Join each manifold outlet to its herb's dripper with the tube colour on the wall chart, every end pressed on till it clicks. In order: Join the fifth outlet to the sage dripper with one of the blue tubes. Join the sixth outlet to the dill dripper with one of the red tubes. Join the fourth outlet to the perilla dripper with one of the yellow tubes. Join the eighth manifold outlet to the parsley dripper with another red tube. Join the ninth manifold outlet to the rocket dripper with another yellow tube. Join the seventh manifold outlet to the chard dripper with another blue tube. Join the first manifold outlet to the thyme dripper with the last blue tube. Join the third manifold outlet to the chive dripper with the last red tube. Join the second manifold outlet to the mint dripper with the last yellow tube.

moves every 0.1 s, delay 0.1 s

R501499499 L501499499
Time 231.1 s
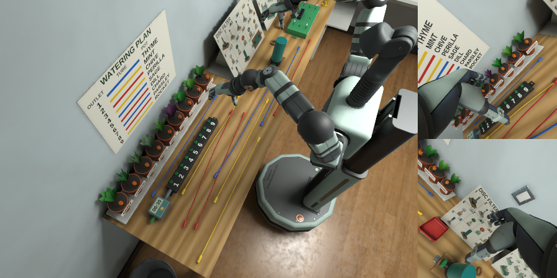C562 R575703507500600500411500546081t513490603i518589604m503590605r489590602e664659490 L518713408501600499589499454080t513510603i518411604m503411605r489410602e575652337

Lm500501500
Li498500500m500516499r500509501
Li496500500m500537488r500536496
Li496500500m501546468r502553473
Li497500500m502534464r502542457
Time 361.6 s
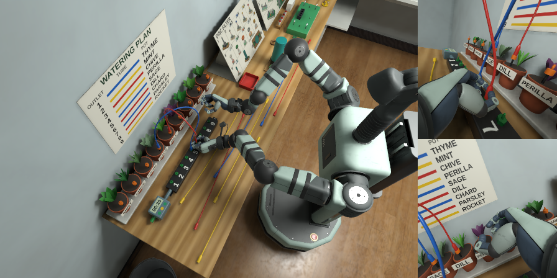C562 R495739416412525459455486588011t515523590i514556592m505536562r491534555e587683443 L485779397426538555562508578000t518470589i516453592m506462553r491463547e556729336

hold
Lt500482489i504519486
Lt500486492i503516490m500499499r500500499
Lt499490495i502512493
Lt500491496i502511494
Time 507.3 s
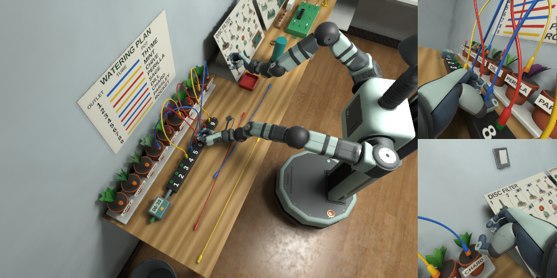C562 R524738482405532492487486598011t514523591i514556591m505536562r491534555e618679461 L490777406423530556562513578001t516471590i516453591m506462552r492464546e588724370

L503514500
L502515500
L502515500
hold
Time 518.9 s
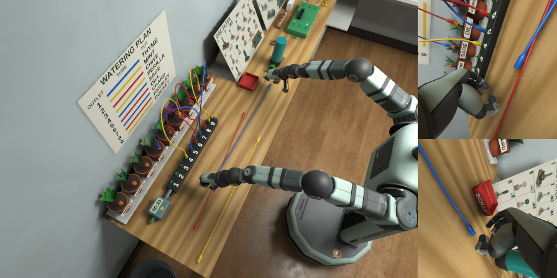C562 R587780489516594530411500546011t514523591i514556591m505536562r491534555e647692426 L501780339480594472583500443011t514477590i515444592m506464562r492466555e588699314

R500500499
hold
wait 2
R501504499
R500509498
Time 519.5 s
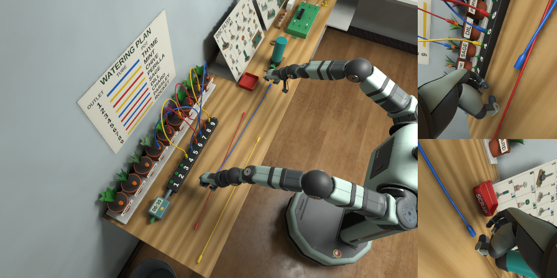C562 R587780489516594530411500546011t514523591i514556591m505536562r491534555e647692426 L501780339480594472583500443011t514477590i515444592m506464562r492466555e588699314

R500513498
R500515498
R501513498
R501510499
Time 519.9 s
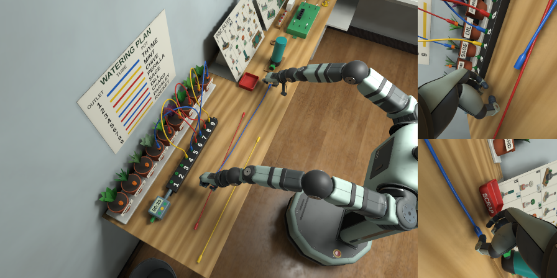C562 R586786488516594530411500546011t514523591i514556591m505536562r491534555e646696426 L501780339480594472582500443011t514477590i515444592m506464562r492466555e588699314

R501508499
R501508500t500502500i500499500
R501506500t500505500i500495500
R501503500
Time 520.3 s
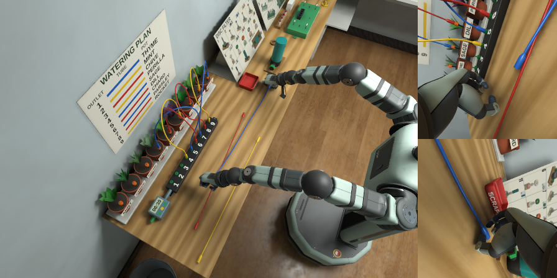C562 R586790488516594530411500546009t515524591i514555591m505536562r491534555e645698427 L501779339480594472582500443011t514477590i515444592m506464562r492466555e588699314

Ri501495500
Ri501495500
Rt500501500i501495500
Rt500498500i500499500
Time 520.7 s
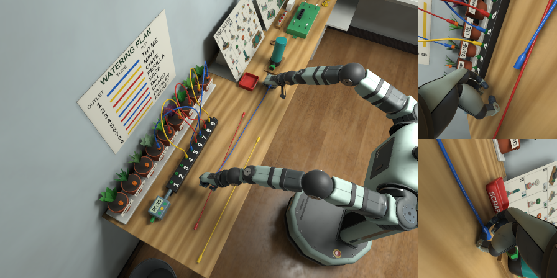C562 R586790488515594530411500546003t514527591i515549592m505536562r491534555e644699427 L501779339480594472583500443011t514477590i515444592m506464562r492466555e588699314

Rt500502498i500498498m500500499r500500499
Rt501506496i501495496m500500497r500500497
Rt501509495i501493496
Rt501506497i501495498m500500497r500500498
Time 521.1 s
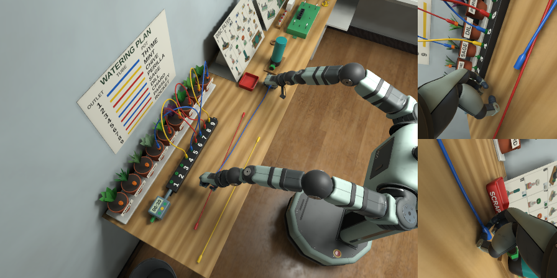C562 R586790488516594530411500546002t515528589i516548590m505536560r491534554e644699427 L501780339480594472583500443011t514477590i515444592m506464562r492466555e588699314

Rt501504499i501496499m500500497r500500498
R501499499t500502500i500497500r500500498
R501498499500499500500i500497499m500500497r500500498
R499495498t500503499r500500498
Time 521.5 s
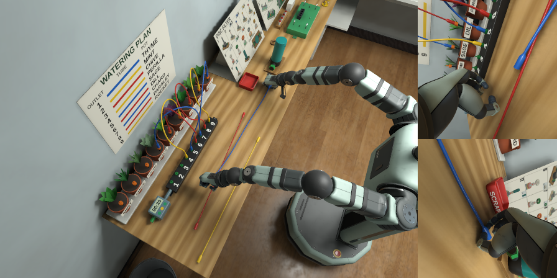C562 R586790488516594530411500546002t515528590i515548591m505536557r491534551e644699427 L501779339480594472582500443011t514477590i515444592m506464562r492466555e588699314

R498491496500499500500t501504499i501496499m500500498r500501498
R495489492
R493492487 L501499499
R491496481t500505498i500496498m500501499r500501499
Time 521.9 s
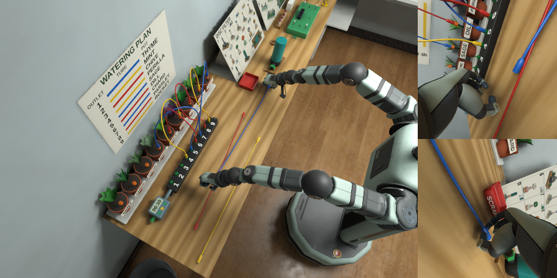C562 R584787486515594531410500545002t515528590i516548592m505536555r491535549e644697426 L501779339480594472583500443011t514477590i515444592m506464562r492466555e588699314

R489499476
R488500473
R488500474
R491500480
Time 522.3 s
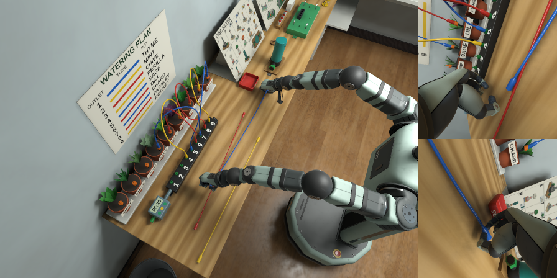C562 R579787476515594530410500545002t515528590i515548592m505537554r491536548e642696420 L500780339480594472583500443011t514477590i515444592m506464562r492466555e588699314

R494500486
R498500492
hold
R501499500500499500500
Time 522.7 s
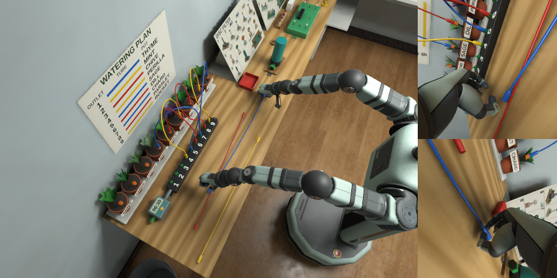C562 R577787471515594530411500545002t515528590i515548592m505537554r491536548e640696416 L500780339480594472582500443011t514477590i515444592m506464562r492466555e588699314

R501499500
hold
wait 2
L503504499
L504508498500499500500
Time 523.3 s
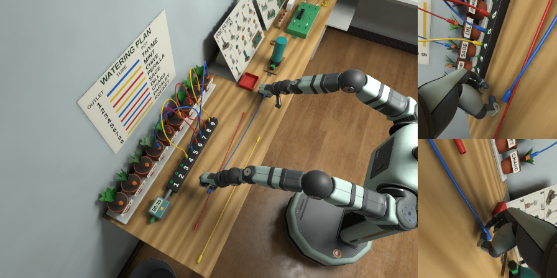C562 R577787471515594531410500544002t515528590i515548592m505537554r491536548e640696416 L501780339480594472582500443011t514477590i515444592m506464562r492466555e588699314

L506512497
L506513497500499500500
L505513498500499500500
L503511499
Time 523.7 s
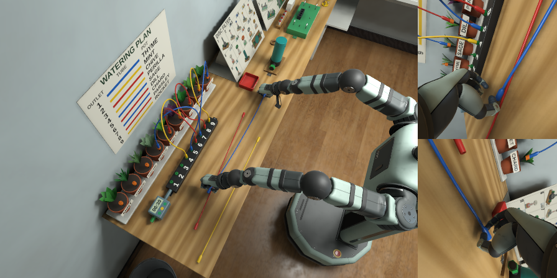C562 R577787471515594531410500544002t515528590i515548592m505537554r491536548e640696416 L502784338481594472583500444011t514477590i515444592m506464562r492466555e588700314

L502509499
L501507500
L498504502
L494501505
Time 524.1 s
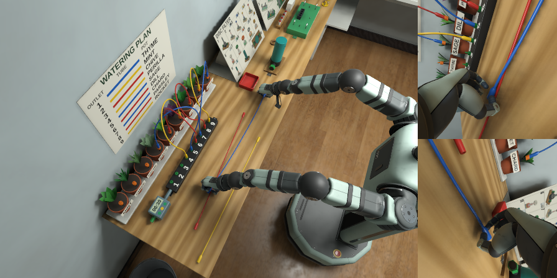C562 R577787471515594531410500544002t515528590i515548592m505537554r491536548e640696416 L502789338481594471583500445011t514477590i515444592m506464562r492466555e587703314

L491499507
L491499507
L491499507
L493498505
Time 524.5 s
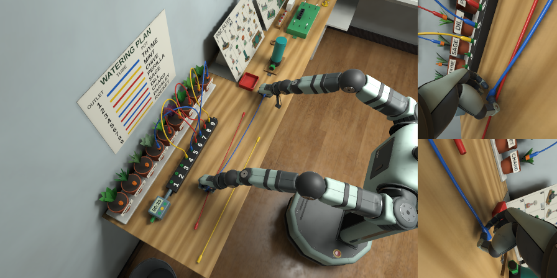C562 R577787471515594531410500544002t515528590i515548592m505537554r491536548e640696416 L499789340481594471583500445011t514477590i515444592m506464562r492466555e586708316

L497495503500501500500
L502491500500503500500
L504488499500505500500
L504488499500505500500
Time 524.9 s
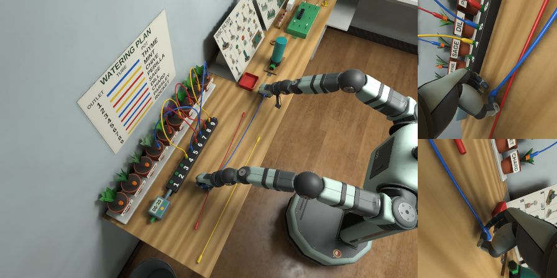C562 R577787471515594531410500544002t515528590i515548592m505537554r491536548e640696416 L497788342481594472582500443011t514477590i515444592m506464562r492466555e586710317

Ri501495497 L504489499500505500500
L503490499500504500500
L503493499
hold
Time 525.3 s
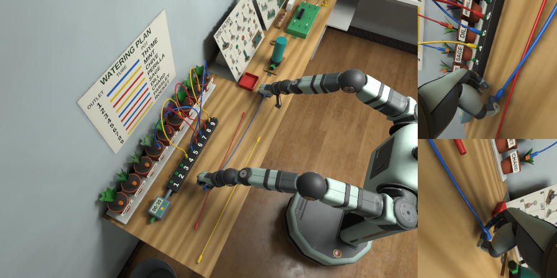C562 R577787471515594531410500544002t515528590i515548591m505537554r491536548e640696416 L497784342479594473578500438011t514477590i515444592m506464562r492466555e586706315

hold
hold
hold
L502502499500502501500
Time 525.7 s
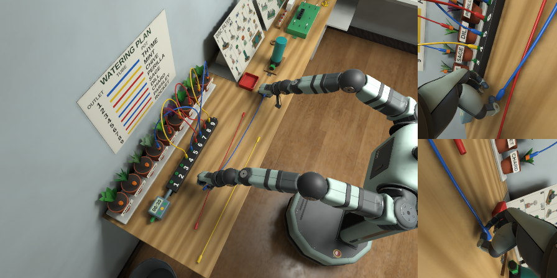C562 R577787471515594531410500544002t515528590i515547591m505537554r491536548e640696416 L498783342479594473578500437011t514477590i515444592m506464562r492466555e587705315

L503504499500504501500
L504506499500505500500
L504507499500505500500
L503508499
